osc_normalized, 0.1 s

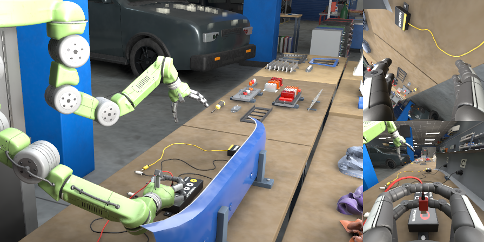R 512 139 98, -1 100 -4, 100 1 0, 0, tips 19 -6 129, 18 3 129, -18 14 129, -18 -15 130. L 351 664 178, 28 50 -82, -80 -35 -49, 126, tips 18 74 147, 18 -74 147, -18 -74 147, -18 74 147. Base. Camera 1010 -989 705, -37 88 -31, 92 40 2

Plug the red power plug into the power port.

[0.000, 0.013, -0.004, 0.000, 0.000, 0.000, 1.00, 0.000, 0.000, 0.000, 0.000, 0.000, 0.000, 0.000, 0.000, 0.000, 0.000, 0.000, 0.000, 0.002, 0.001, -0.001, 0.000, 0.000, 0.000, -1.00, 0.000, 0.000, 0.000, 0.000, 0.000, 0.000, 0.000, 0.000, 0.000, 0.000, 0.000, 0.000, 0.000, 0.000, 0.000]
